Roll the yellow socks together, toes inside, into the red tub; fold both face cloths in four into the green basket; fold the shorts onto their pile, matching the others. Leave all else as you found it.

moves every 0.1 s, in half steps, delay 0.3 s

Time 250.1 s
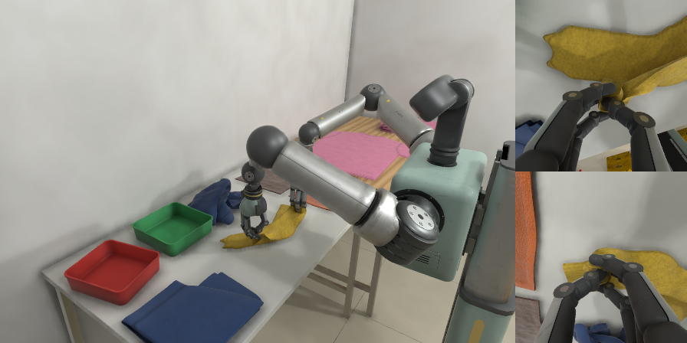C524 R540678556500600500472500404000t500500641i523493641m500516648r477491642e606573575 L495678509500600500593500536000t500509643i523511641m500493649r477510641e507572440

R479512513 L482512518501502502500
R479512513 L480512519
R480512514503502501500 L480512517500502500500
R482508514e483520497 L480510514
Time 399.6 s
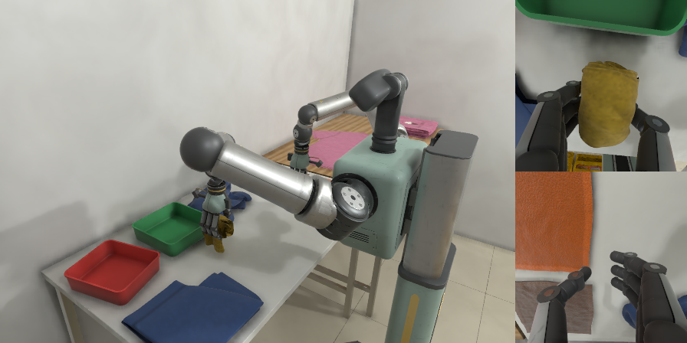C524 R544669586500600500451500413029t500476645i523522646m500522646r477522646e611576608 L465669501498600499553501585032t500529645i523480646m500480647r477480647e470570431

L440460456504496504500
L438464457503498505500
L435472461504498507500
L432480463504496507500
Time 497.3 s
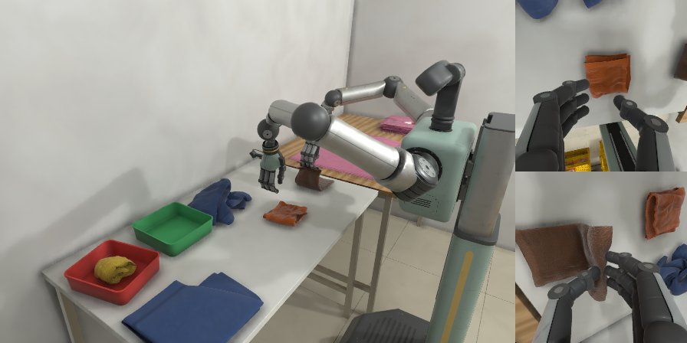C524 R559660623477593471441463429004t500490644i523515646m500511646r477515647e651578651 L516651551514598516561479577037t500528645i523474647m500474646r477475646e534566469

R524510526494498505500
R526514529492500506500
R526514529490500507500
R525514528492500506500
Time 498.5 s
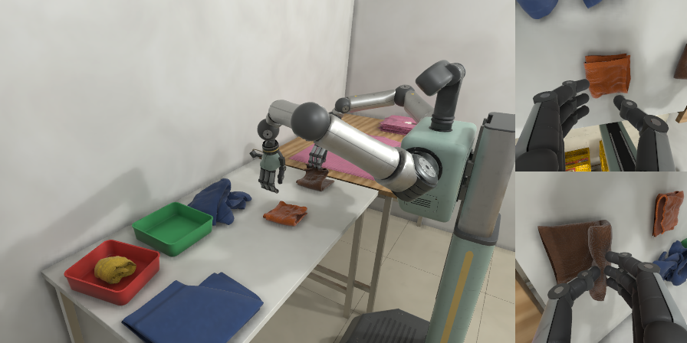C524 R571669637467585459446447435003t500490644i523515646m500511646r477515647e670590659 L516651551514598516561479577037t500528645i523474647m500474646r477475646e534566469

R514526515499500503500e503508501
R510522511499500503500
R508516507
R506510504
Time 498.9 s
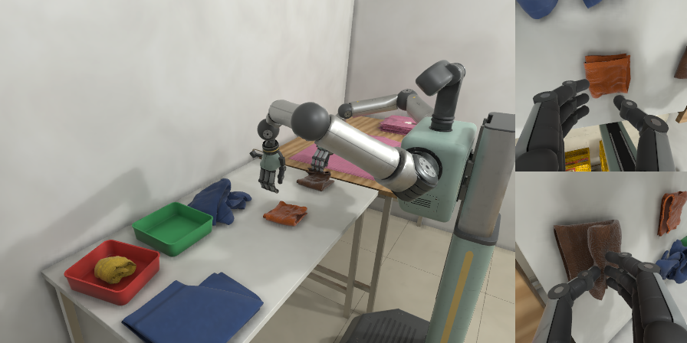C524 R575677642464582455448442437003t500490644i523515646m500511646r477515647e674595660 L516651551513598516561479577037t500528645i523474647m500474646r477475646e534566470

R503502501
hold
hold
R501498497
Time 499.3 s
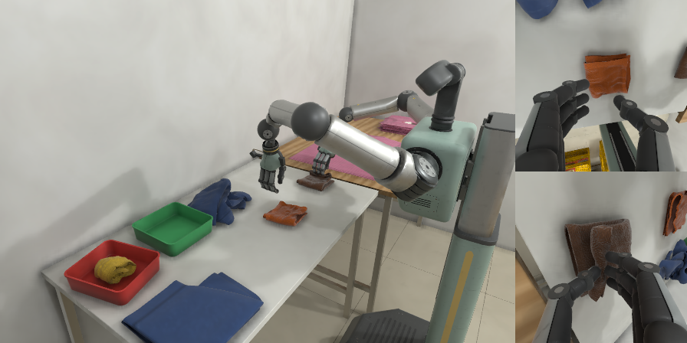C524 R576680644463581455449441437003t500490644i523515646m500511646r477515647e675596660 L516651551513598516561479577037t500528645i523474647m500474646r477475646e534566470

hold
R500498496
hold
hold
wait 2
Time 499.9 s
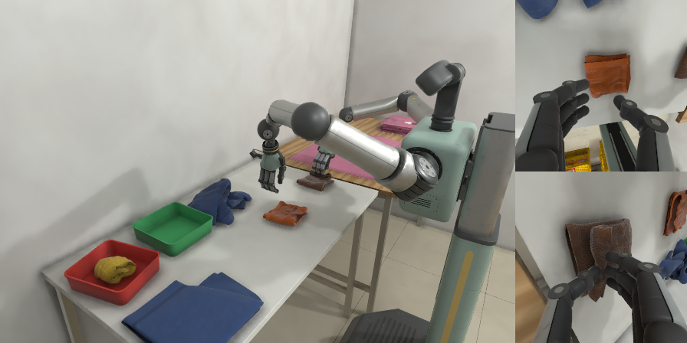C524 R576680644463581455449442437003t500490644i523515646m500511646r477515647e675596660 L516651551513598516561479577037t500528645i523474647m500474646r477475646e534566470

R499504498
R499508498504500498500
R500510500504500496500
R501510497
R501506497502500499500
hold
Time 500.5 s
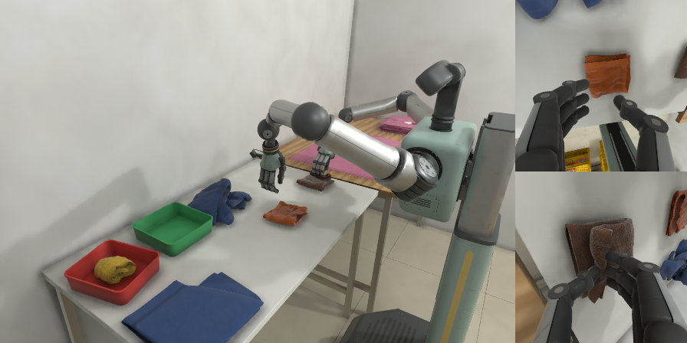C524 R576682644464582456448443436003t500490644i523515646m500511646r477515647e674596660 L516651551513598516561479577037t500528645i523474647m500474646r477475646e534566470

hold
R502496499504500498500t500494501i500498500m500502500r500499500
R503496501508500494500t500489501i500502500m500506500r500502500
R502496499511500490500t500484500i500505500m500511500r500506500
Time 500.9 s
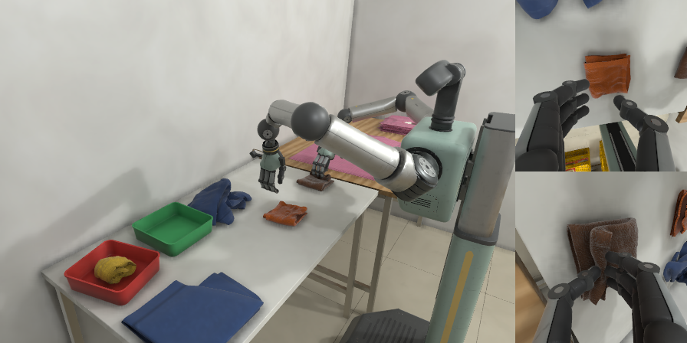C524 R576683644465583457447444436003t500490644i523515646m500511646r477515647e673596660 L516651551513598516561479577037t500528645i523474647m500474646r477475646e534566470

R502494499514500488500t500484500i500509500m500513500r500509500
R502492499516500487500t500491500m500508500
R504494500516500487500t500497500
R506494504514500488500
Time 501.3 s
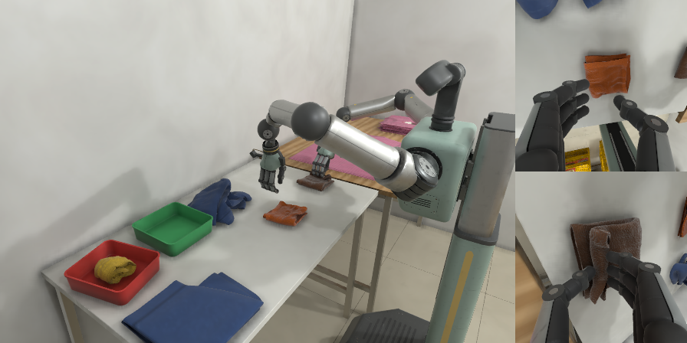C524 R576683644469587462445451433021t500480645i523517646m500518646r477517647e671595660 L516651551513598516561479577037t500528645i523474647m500474646r477475646e534566470

R507494505514500488500
R507494505514500488500
R507492505512500489500e475478490
R507494505510500493500e480484492
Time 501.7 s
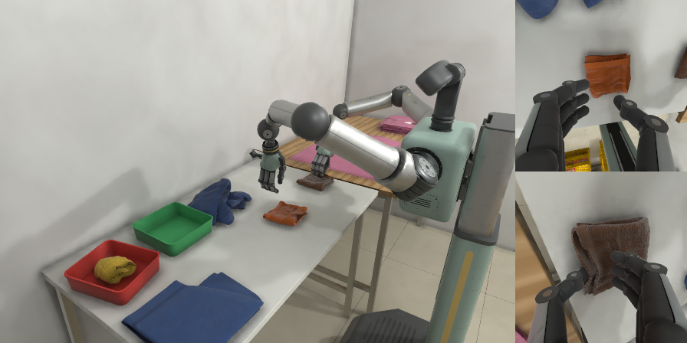C524 R577682646479594474440466427032t500474645i523523647m500524646r477523647e664589658 L516651551513598516561479577037t500528645i523474647m500474646r477475646e534566470

R506494504506500495500e486488494
hold
hold
hold
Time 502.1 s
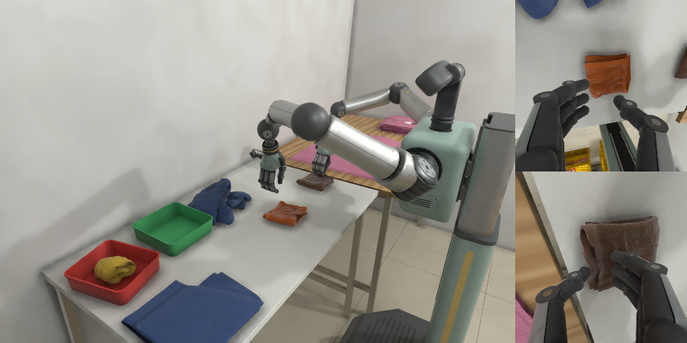C524 R578681647484597480439475425032t500474645i523523647m500524646r477523647e662586657 L516651551514598516561479577037t500528645i523474647m500474646r477475646e534566470

R504490500502500499500 L512500514
R507480501 L523502531502500499500
R509472504502500499500 L533506548
R513466507504500498500 L540506561504500498500
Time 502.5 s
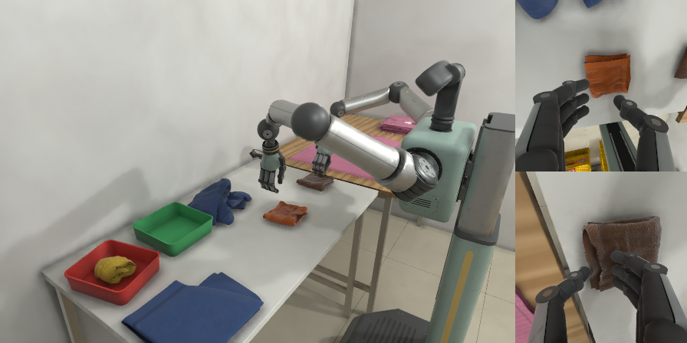C524 R579680647485597481438476425032t500474645i523523647m500524646r477523647e661585656 L517651552513598516561479577037t500528645i523474647m500474646r477475646e534566470

R516464505 L542506566
R521464505504500498500 L542506566504500498500
R521466505503500496500 L542506566
R522466504503500496500 L542506566504500498500
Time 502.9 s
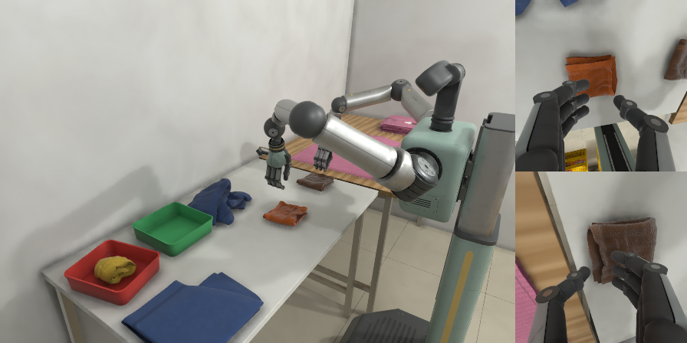C524 R581675649486598483438478425032t500474645i523523647m500524646r477523647e663583656 L523653563515597517560477576037t500528645i523474647m500474646r477475646e534566477

R523468506503500496500 L541508564
R525470505503500496500 L541508564504500498500
R525470505504500498500 L543514563504500498500e509510558
R527472504504500498500 L541516562504500498500e511512557
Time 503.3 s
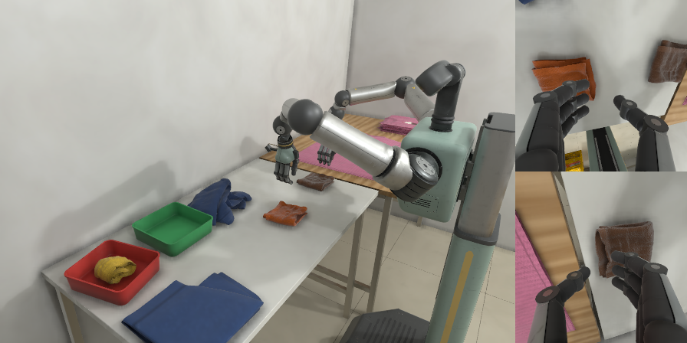C524 R585667650488598485438481424032t500474645i523523647m500524646r477523647e667579655 L532654578516597519560475576037t500528645i523474647m500474646r477475646e534568489

R527472504503500496500 L539518559504500498500e509518558
R527472504503500496500 L538520562505500497500e511520557
R526472503503500496500 L540520561e514522558
R528472502503500496500 L540520561504500498500e516524559
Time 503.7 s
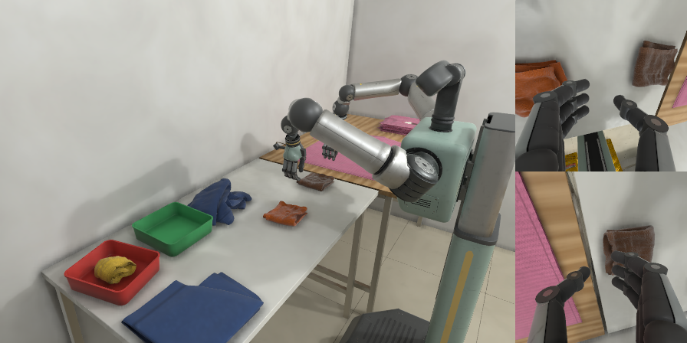C524 R592661652490599487437484424032t500474645i523523647m500524646r477523647e672576655 L543658595517596521560473575037t500528645i523474647m500474646r477475646e536571505

R529470503504500498500 L541522562504500496500
R527472504504500498500e514484493 L540524561
R526472503503500496500 L538530557504498498500
R526472503504500496500e510478488 L536536553
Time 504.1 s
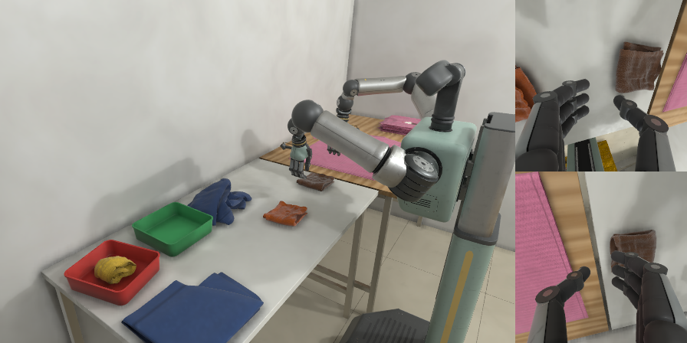C524 R598655654492599490437487423032t500474645i523523647m500524646r477523647e677574654 L551664609520595523559469574037t500528645i523474647m500474646r477475646e540576517

R524474503e510476488 L528540542504500498500
R521474503504500498500e511480490 L523544533
R518482500 L515538521
R513488500501500497500 L510530511501500502500
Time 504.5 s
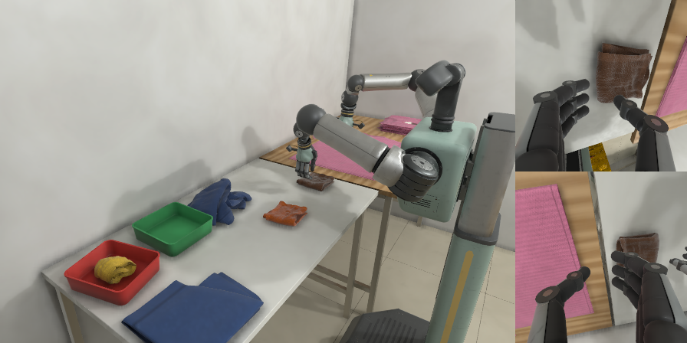C524 R603650655494599492437490423032t500474645i523523647m500524646r477523647e680571652 L558670620521595525559468574037t500528645i523474647m500474646r477475646e544580526

R506492499 L504514503
L502502499
hold
hold
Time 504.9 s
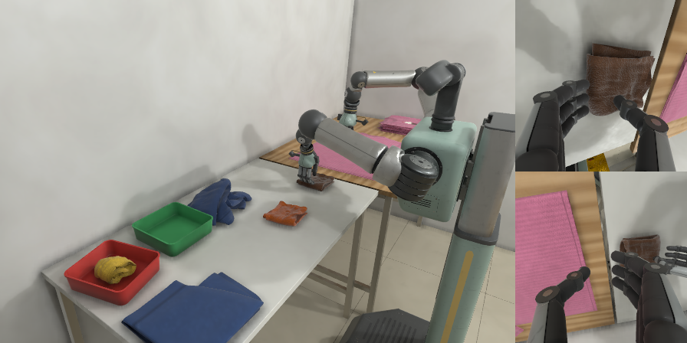C524 R606647656495600493437491423032t500474645i523523647m500524646r477523647e683568651 L561678625521595525559467574037t500528645i523474647m500474646r477475646e546586532

hold
hold
R501498497 L500498496
L499498494
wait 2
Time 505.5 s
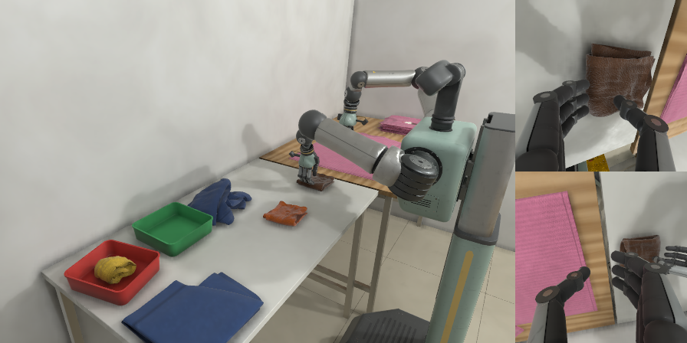C524 R606646656495600493437491423032t500474645i523523647m500524646r477523647e683568651 L561678625521594525559467574037t500528645i523474647m500474646r477475646e546587533

hold
L501508497
L501518497
L502524499
L502522499
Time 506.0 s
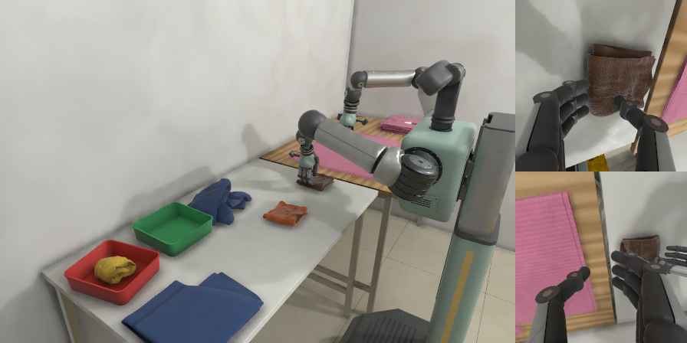C524 R606646656495600493437491423032t500474645i523523647m500524646r477523647e683568651 L561679625521594525559467574037t500528645i523474647m500474646r477475646e546587532

L503522496
L501520497
L501514497
hold
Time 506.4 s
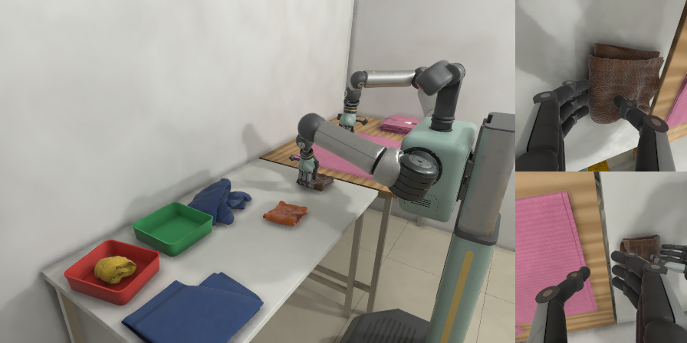C524 R606646656495600493437491423032t500474645i523523647m500524646r477523647e683568651 L561684625521594525559467574037t500528645i523474647m500474646r477475646e546589533

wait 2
Lt500496500i500504500m500503501r500503501
Lt500495500i500506500m500505501r500504501
Lt500495500m500505500r500505500
Lt500495500i500506500m500506500r500506500
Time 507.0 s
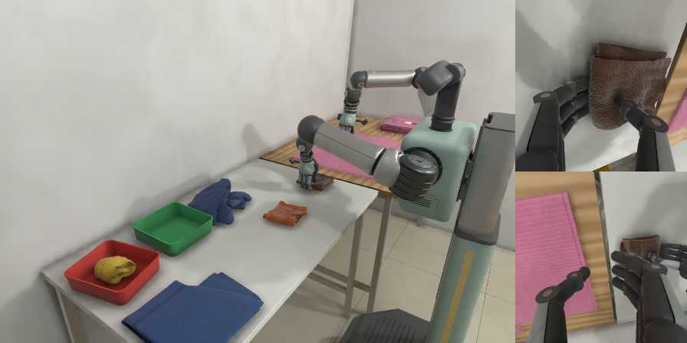C524 R606646656495600493437491423032t500474645i523523647m500524646r477523647e683568651 L561686625521594525559467574036t500528645i523475647m500474647r477475646e546591534

Lt500495500i500506500m500506500r500506500
Lt500495500i500506500m500506500r500505500
Lt500495500i500506500m500506500r500506500
Lt500495500i500506500m500506500r500506500
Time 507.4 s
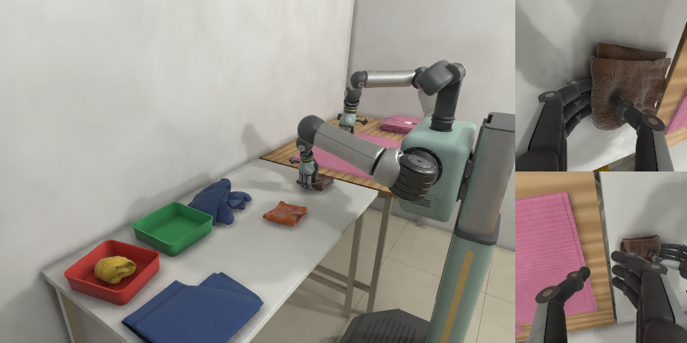C524 R606646656495600493437491423032t500474645i523523647m500524646r477523647e683568651 L561686625521594525559467574026t500523645i523481647m500480647r477480647e546591534

Lt500494500i500506500m500506500r500506500
Lt500494500m500505500r500505500
Lt500494499m500504499
Lt500494498i500504499m500505498r500504499
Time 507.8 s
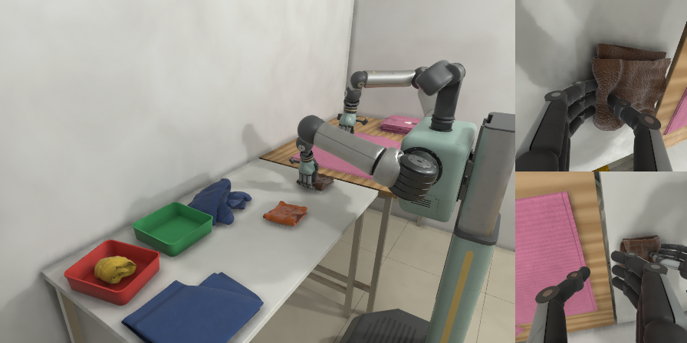C524 R606646656495600493437491423032t500474645i523523647m500524646r477523647e683568651 L561686625521594525559467574015t500518645i523487647m500486647r477486647e546591534

Lt500486494i500508497m500509496r500508497
Lt500482491i500511495m500512495r500510495
Lt500485493i500507497m500510496r500507497
L501500497t500488495i500504498r500504498
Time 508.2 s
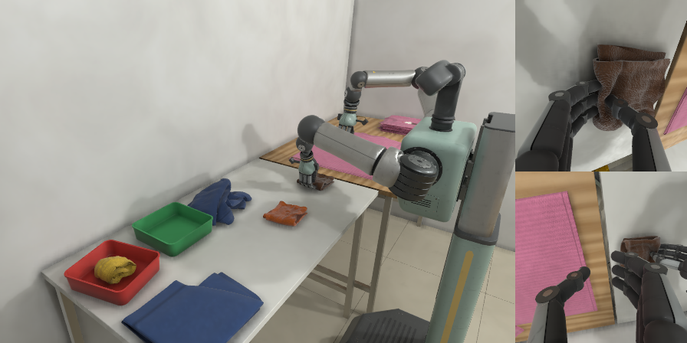C524 R606646656495600493437491423032t500474645i523523647m500524646r477523647e683568651 L561686625521594525559467574009t500515645i523491647m500489647r477490647e546591534

Lt500490496m500509497r500502499
L501500497i500502499
L501500497t500491496
Lm500509497
L501500497
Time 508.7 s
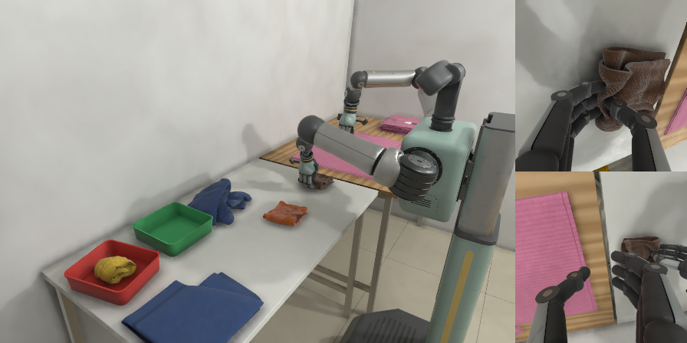C524 R606646656495600493437491423032t500474645i523523647m500524646r477523647e683568651 L561687625521594525559467574007t500513644i523495645m500488647r477494645e546592534

L501502497m500508497
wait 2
Lt500492497r500502500
L501502497
hold
Lr500502499
Li500502500
Li500501500r500501499
hold
Lt500493497
L501496497
L502490499498500501500
L503480501496500502500
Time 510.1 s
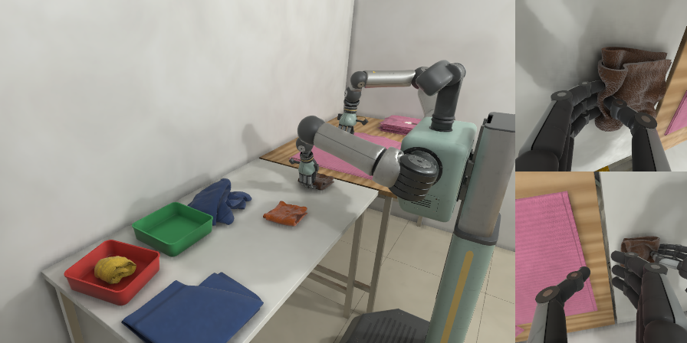C524 R606646656495600493437491423032t500474645i523523647m500524646r477523647e683568651 L561687625521594526559467574007t500513644i523495646m500488647r477494645e546592534

L504470503496500504500t500492497i500502499
L505468502496500504500
L504470500496500504500
L502474499
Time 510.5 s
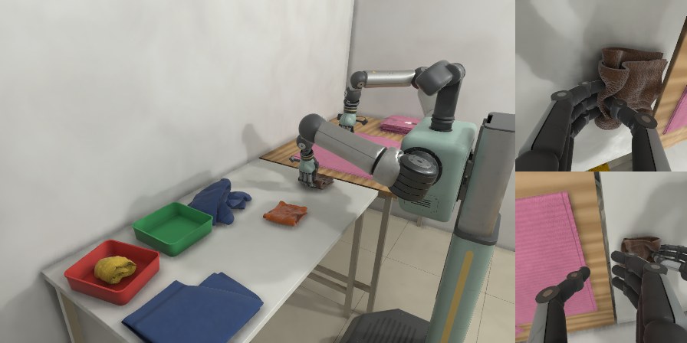C524 R606647656495600493437491423032t500474645i523523647m500524646r477523647e683568651 L561684626520595524559469575007t500513644i523495646m500488647r477494645e547590535

L502480499496500502500
L502488499
hold
hold
